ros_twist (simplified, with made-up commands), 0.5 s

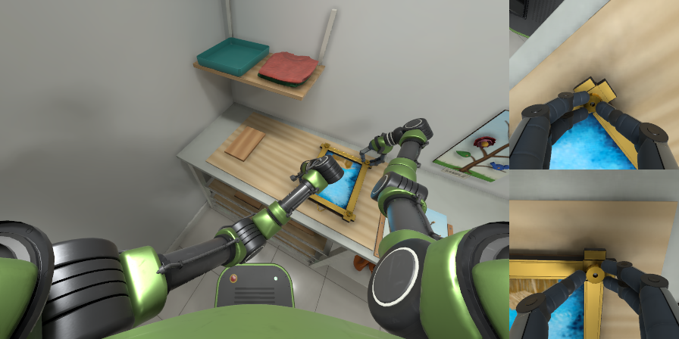R 633 -576 855, -1 -3 -100, -44 -90 3, 20, tips 0 -19 146, 12 18 147, -12 18 147. L 480 -221 858, -4 -1 -100, 96 28 -4, 8, tips 0 11 142, 12 -14 146, -12 -14 146. Base. Head 0 55. Camera 104 -3 1538, 57 0 -82, 0 -100 0

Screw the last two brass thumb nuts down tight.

right_twist: {linear: {x: 0.000, y: 0.001, z: -0.009}, angular: {x: 0.00, y: 0.00, z: -0.35}}
right_gripper: {position: 0.000}
right_thumb: {thumb_x: 0.000, thumb_y: 0.029, thumb_z: -0.012}
right_index: {index_x: 0.000, index_y: -0.026, index_z: -0.009}
right_middle: {middle_x: 0.000, middle_y: -0.025, middle_z: -0.008}
left_twist: {linear: {x: 0.000, y: 0.000, z: 0.000}, angular: {x: 0.00, y: 0.00, z: 0.00}}
left_gripper: {position: 0.000}
left_thumb: {thumb_x: 0.000, thumb_y: 0.000, thumb_z: 0.000}
left_index: {index_x: 0.000, index_y: 0.000, index_z: 0.000}
left_middle: {middle_x: 0.000, middle_y: 0.000, middle_z: 0.000}
cmd_vel: {linear: {x: 0.000, y: 0.000}, angular: {z: 0.000}}
head: {pan: 0.00, tilt: 0.00}
